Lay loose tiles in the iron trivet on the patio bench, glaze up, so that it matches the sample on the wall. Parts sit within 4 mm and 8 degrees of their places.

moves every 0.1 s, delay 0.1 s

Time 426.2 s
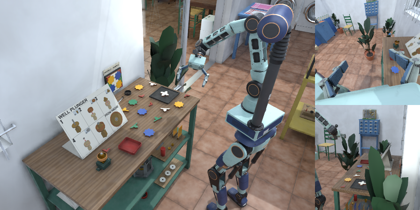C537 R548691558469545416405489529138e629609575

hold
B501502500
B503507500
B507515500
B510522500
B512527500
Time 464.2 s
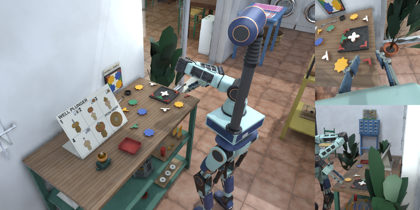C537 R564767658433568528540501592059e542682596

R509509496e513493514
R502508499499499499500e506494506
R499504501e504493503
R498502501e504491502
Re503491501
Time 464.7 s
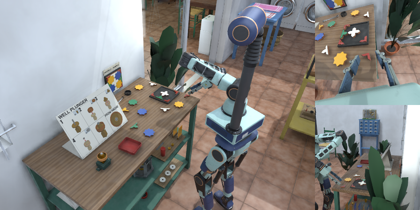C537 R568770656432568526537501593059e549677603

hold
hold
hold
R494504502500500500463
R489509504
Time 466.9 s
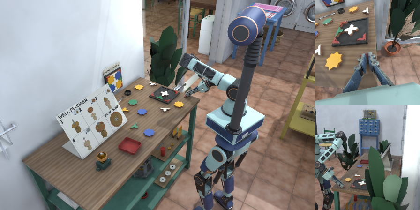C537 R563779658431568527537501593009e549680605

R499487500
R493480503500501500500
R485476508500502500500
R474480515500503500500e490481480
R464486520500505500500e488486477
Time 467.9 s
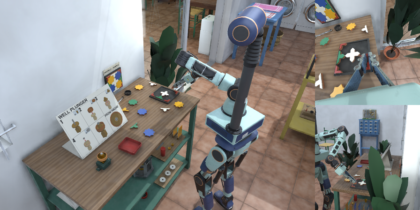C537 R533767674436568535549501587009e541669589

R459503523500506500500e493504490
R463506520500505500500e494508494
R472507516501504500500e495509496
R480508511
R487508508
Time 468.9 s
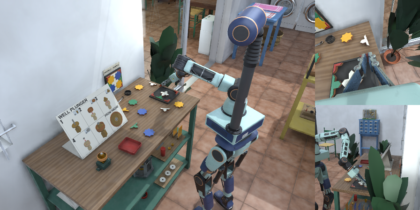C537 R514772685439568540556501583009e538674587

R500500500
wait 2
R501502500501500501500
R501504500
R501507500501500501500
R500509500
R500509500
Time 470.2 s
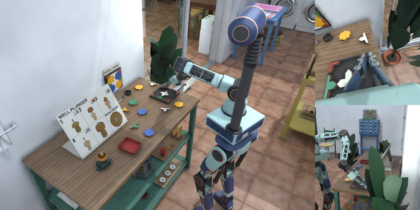C537 R514777685438567541556501583009e538679588

hold
hold
hold
R500493501
R499486502500500500540
R493480506500499501500
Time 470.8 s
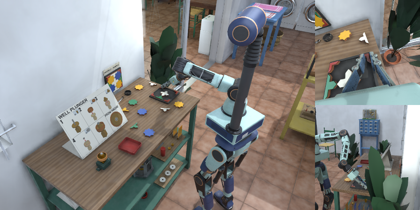C537 R514776685438567541556501583019e538678588

R484477513500497501500
R472482523501496502500e506502512
R463491528502495502500e506514516
R464500527502495502500e507519518
R471504521501496502500e507520517
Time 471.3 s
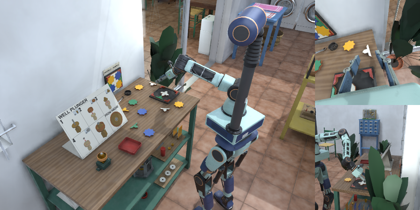C537 R500767695433564538550501587059e542679594

R479506515501498502500
R485507509
R490505505
R495504503
hold
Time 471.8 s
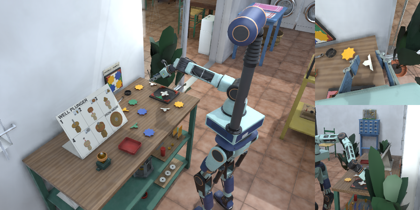C537 R491770701431563536548501588059e544685599

R499501501
hold
hold
hold
R494504502500500500463
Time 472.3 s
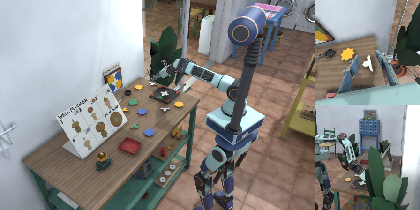C537 R491771702431563537548501588059e544685599

R489509505
R490515505
R494518504
R496515502
R498511501e500512501
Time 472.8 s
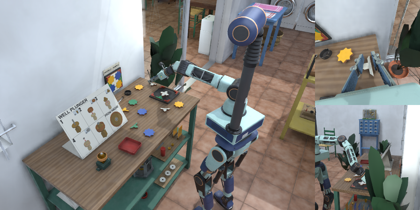C537 R487778704431563536548501588022e546692602

R500507500
hold
R500501500
hold
R500500500500500500478
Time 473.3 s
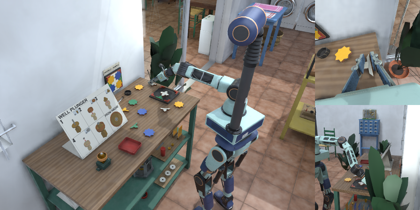C537 R487780704431563537548501588022e545694602

hold
hold
hold
hold
hold
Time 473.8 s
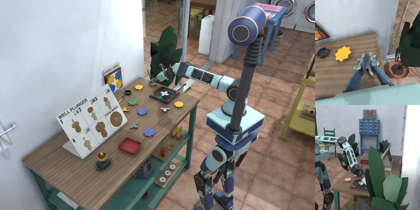C537 R487780704431563537548501588009e545694602

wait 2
R500493500
R501486499
R505480494500504500500
R510479489500509500500
R512482485500513500500e482473467
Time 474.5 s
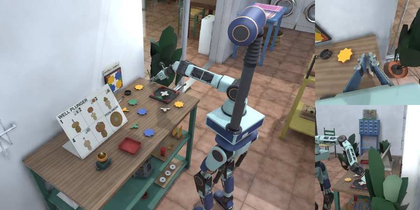C537 R488775703432562538550501587009e544689600

R514488483500516499500e482476464
R514493483499518499500e484479463
R515495482499519500500e485484462
R515497482500518500500
R515497482500518499500
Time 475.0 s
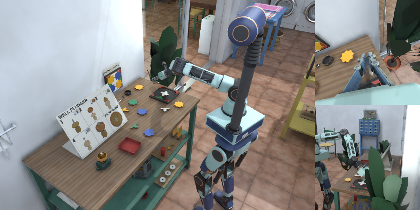C537 R495768694446563556573502569009e535677581

R515498483500518499500
R516499482500519500500
R516499483500519500500e493497468
R515499483500518499500e494499469
R515500483500518499500e496499473
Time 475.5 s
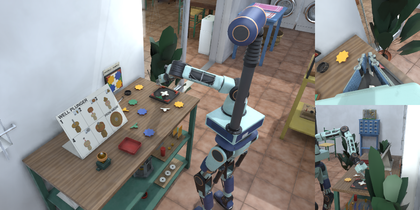C537 R505767683470563572593501537009e530672560

R515500483500518499500e498497477
R515500483500518500500
R515500483500519500500
R515501483499519500500
R514502483499518499500e506482504
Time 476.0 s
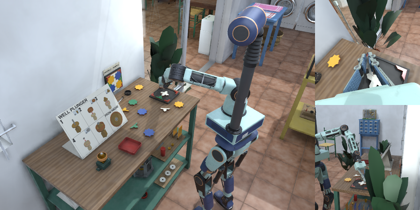C537 R513767674497563578600501504009e530668551

R515502484500518499500e506484509
R515501485500518500500e506486511
R515502484499518500500e506488513
R514502484499518500500e505491515
R515503484500518500500e504494517
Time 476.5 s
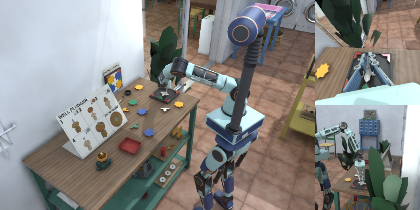C537 R521767665520563575596500474009e532662555

R515504484500517500500e504496517
R515505484499515499500e504498515
R515505485499512499500e503498512
R513506487500507500500e501499504
R510507490500503500500
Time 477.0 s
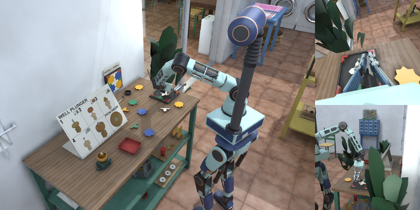C537 R529769657542563566585499447009e534660563

R506506493
R503505497500501500500
R501503499
R500502500
hold
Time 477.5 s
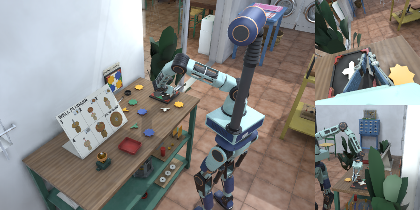C537 R532772653544563564583500444009e534661562

hold
hold
R502501500499499501500
R503503500498499501500
R502506500498500501500
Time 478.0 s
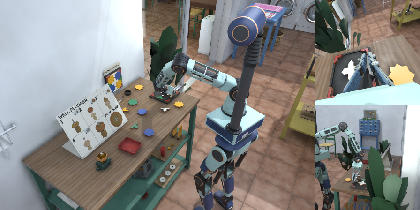C537 R532773653543564564583500445009e534661562

R500509500
R500509500
R500507500
R500505500
R500503500500500500510
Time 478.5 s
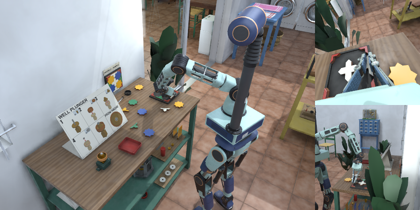C537 R533777653543565563583499444009e533663563

hold
hold
R500500500
hold
hold
R500493500
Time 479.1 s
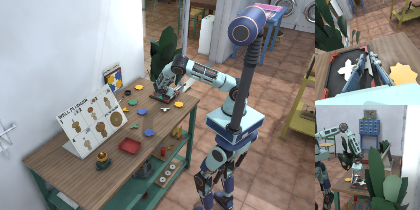C537 R533777653543565563583499444019e533663563

R499485497500499500540
R495480488500497500540
R491480476500494500540
R486484462499489501540
R483489452499486500533
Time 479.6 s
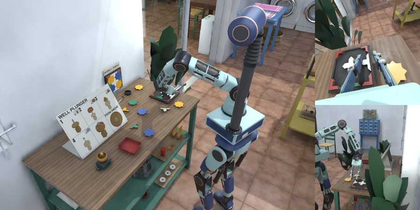C537 R529768643535566567588500453053e537653554

R482494448499485500500
R480497447498484500500
R481499447498484500500e511489457
R481501450499485500500e511493459
R483503455499488500500e510496467
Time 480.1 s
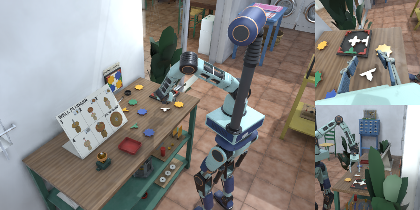C537 R519766615514567573598500482072e542645530

R485504464499491500500e507498476
R489506477499495500500
R492508486499498500500
R495507494
R498505500
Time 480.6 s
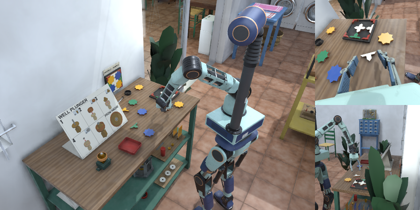C537 R514769603507568573600500491072e544646523

R500503502500500500500
R500502502
hold
hold
hold
R502504506500500500462
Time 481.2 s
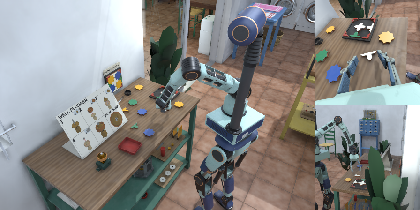C537 R514770604507568573600500491072e543647523

R503509511
R503514511
R502516508
R501514504
R500511501
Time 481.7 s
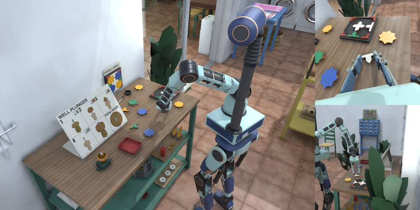C537 R515776608507568573600499491036e539652523

R500507500
R500504500
hold
hold
R500500500500499500466
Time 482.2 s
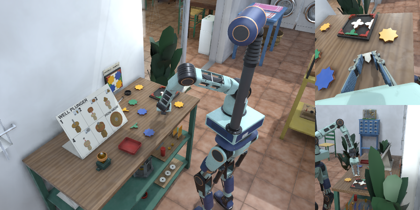C537 R515779608507568573600500491034e538656523

hold
hold
hold
hold
hold
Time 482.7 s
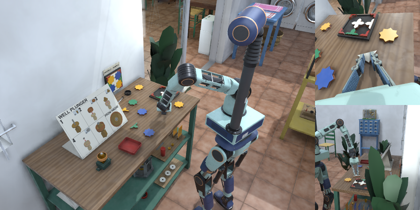C537 R515779608506568573600500492021e538656523

hold
hold
R500493500
R500486502
R499480508500497500500
R498478515500493500500
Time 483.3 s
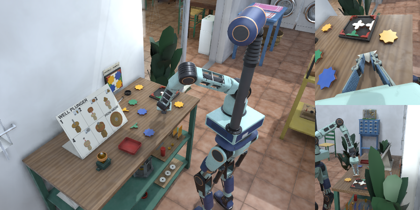C537 R515776609506568573600500492021e539653523

R496482522500488500500
R496489527500485500500e500515474
R497495527500484500500
R497495526500484500500e493572443
R495494527501484501500e492585456
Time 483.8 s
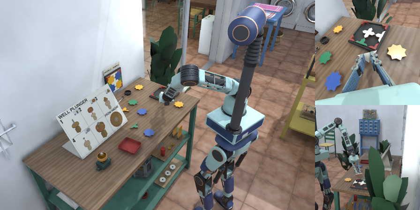C537 R513769621490569572599500514021e540657514

R491494530501482501500e490582481
R492496531501482501500
R493498531501482501500
R494499531501482501500
R495501533501482501500e486540540
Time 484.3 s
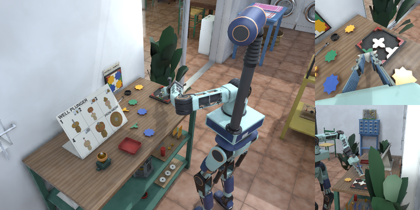C537 R510767637468569565590500544021e534693508

R495502533501482501500e487532547
R495502533500482501500e489525553
R496503533500483501500
R496505533500483500500
R496506531500485500500
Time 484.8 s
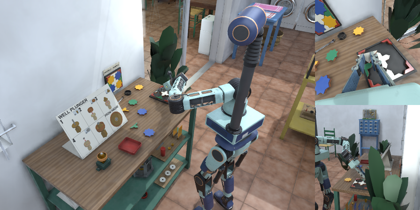C537 R506768656446569549568500573021e527709540

R497506528500488501500e499495548
R498507522501493501500e500492535
R498507516e502499523
R498506509500500500500e502504511
R499505505500500500500
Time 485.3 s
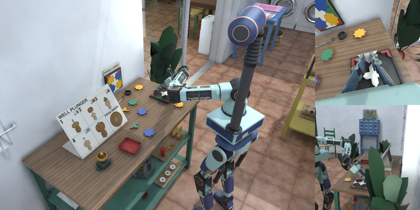C537 R505771668439568541556500583021e527708556

hold
R500502500e499493502
Re499492502
hold
hold
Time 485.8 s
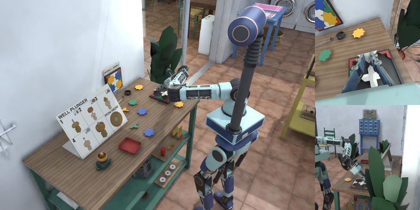C537 R504773669439568541556501583021e528707557

hold
R501501500
R501503500500500501500
R501506500
R500509500
R500509500
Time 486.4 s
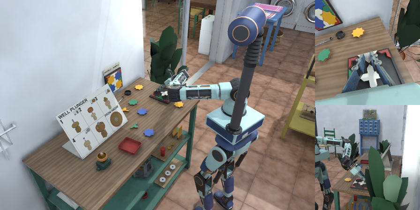C537 R505775669438568541556501583021e528708558

R500508500e500497503
R500505500e499491503
R500502499500500500510e499491502
Re499493500
hold
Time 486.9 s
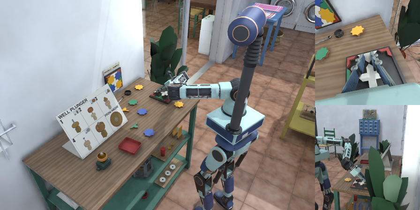C537 R505778669438567541556501583031e528705559

hold
R500500501
hold
hold
hold
R500494500
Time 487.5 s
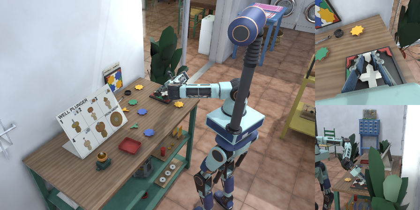C537 R505778669438567541556501583031e528705559

R499487500500500500540
R492481502500500500540e499491498
R484479505501500501540
R471482509501500502540
R460488513501500502540e500493503
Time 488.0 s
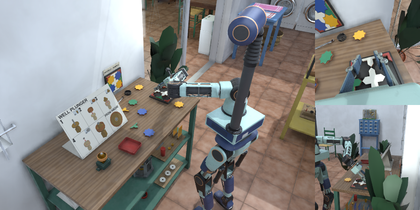C537 R501770670438567541556501583054e527701559

R455494516502501502500e501502507
R457498517502501502500e502505510
R462501515502501502500e502503511
R471505513e503506510
R479506510
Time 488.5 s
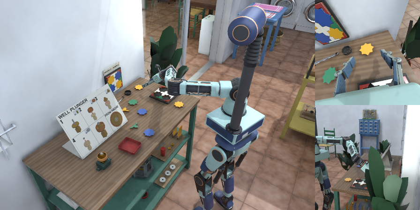C537 R477768678436564543556501583094e528701565

R486506507501500501500
R493506505
R496503503
R498502502
hold
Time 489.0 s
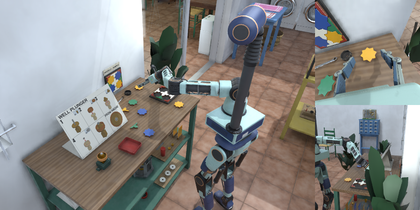C537 R472770681435563543556501583094e529702568

hold
hold
hold
R495504503500500500473
R491509507
R491515507500501500500
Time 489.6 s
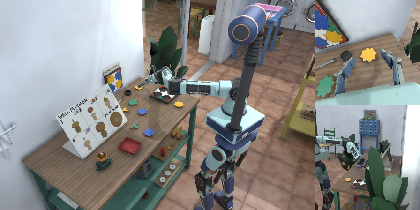C537 R470771682435563544557501582091e529703569

R494517504e503513505
R497514502
R499511501
R499507500
hold
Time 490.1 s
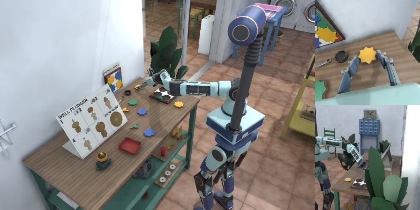C537 R468778684436563544557501582067e531708572

R500501500
R500500500500500500460
R500500500500500500460
R500500500500500500460
R500500500500500500460
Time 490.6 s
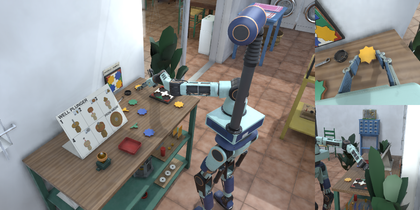C537 R468779684436563544557501582056e531708572

R500500500500500500490
R500500500500500500490
R500500500500500499490
hold
hold
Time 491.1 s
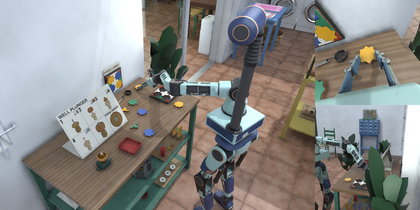C537 R468779684436563544557501582054e531708572

hold
hold
R501494500
R502486499
R507477494e495490489
R515474488
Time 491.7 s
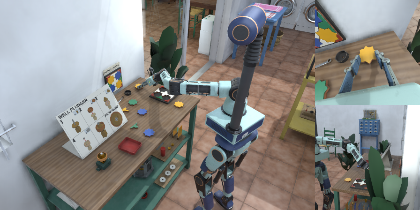C537 R468775684436563544557501582054e531706572

R526479480
R535485474500499500500e493489471
R540492469e494494469
R541497468e496497472
R541500468499499500500e498500475
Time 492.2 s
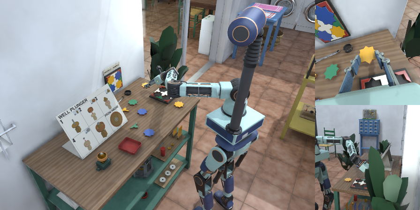C537 R488767669436563544557500582054e526700554

R540502470e499502479
R535506473e499502482
R528508478500499500500e500505488
R520508485e500505491
R513508491e501506497
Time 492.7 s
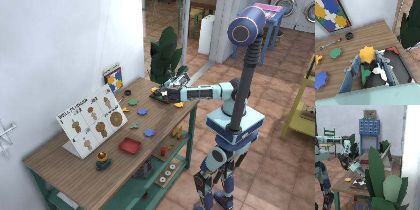C537 R505769657435563543556500583054e526702545

R507508495
R503505498
R501504499
hold
hold
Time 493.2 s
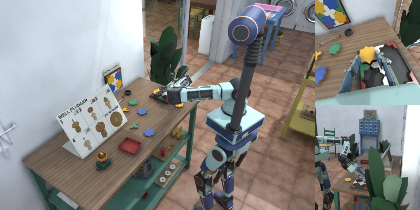C537 R507772655435563543556500583054e526703545

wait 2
R501501499
R501503499499501500500
R501505499
R500507500
R500507500
R500505501
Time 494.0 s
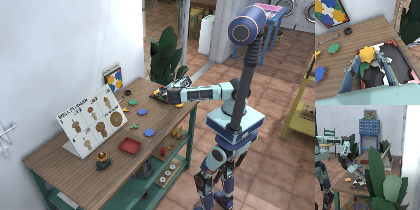C537 R507774655436563543556501583054e527704545

hold
R500501500500500500510
hold
hold
hold
